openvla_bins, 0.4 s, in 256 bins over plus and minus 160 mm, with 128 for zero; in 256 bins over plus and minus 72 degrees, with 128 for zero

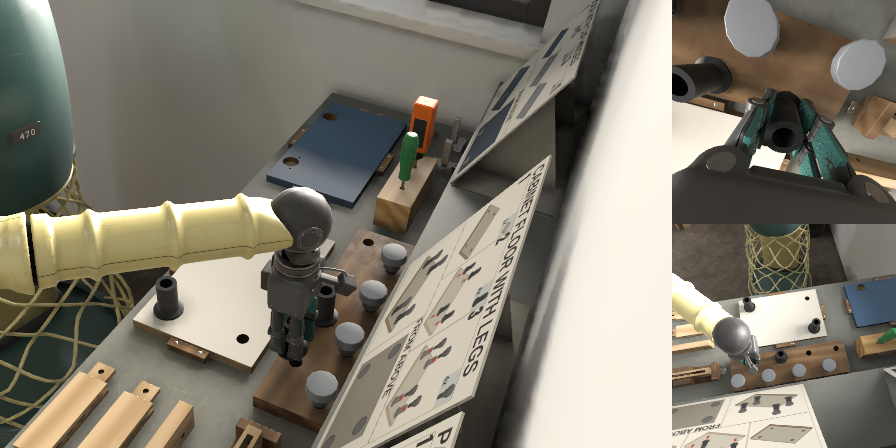R -66 172 1068, -8 77 63, -38 56 -73, 30. Camera 894, 9 -77 -63

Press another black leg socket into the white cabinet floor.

98 111 145 128 128 128 1
